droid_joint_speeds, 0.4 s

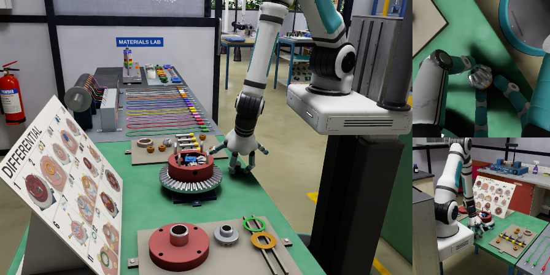R joints -30 31 135 -42 29 -26, 374 88 15, 4 -35 -94, -10 93 -35, 38, tips 0 -27 147, 113 -36 129, 16 22 147, -16 21 147, -111 -36 131. Torso joints 693. Base. Camera 565 1079 513, -8 -92 -37, -100 8 2

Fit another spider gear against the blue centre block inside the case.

[0.00, 0.01, 0.00, 0.00, 0.00, 0.00, 0.83, 0.000, 0.012, 0.000, 0.000, 0.000, 0.000, -0.008, -0.011, 0.000, 0.009, -0.014, 0.000, 0.004, 0.000, 0.003, 0.000, 0.000, 0.000, 0.000]
